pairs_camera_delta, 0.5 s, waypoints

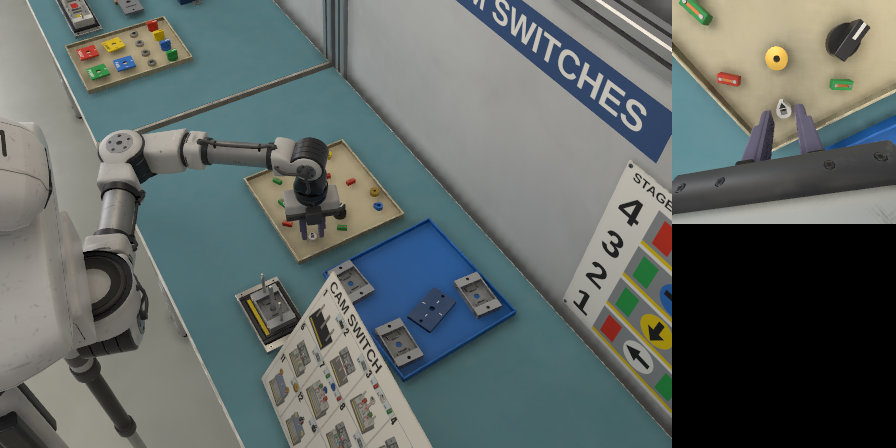R -51 18 1436, 0 63 77, 98 -14 11, 26. Base. Camera 1153, 0 -63 -77

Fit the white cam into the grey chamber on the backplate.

position x=+0 y=+6 z=+7 rotation rx=+0.0 ry=-0.2 rz=-0.3 grip=-12
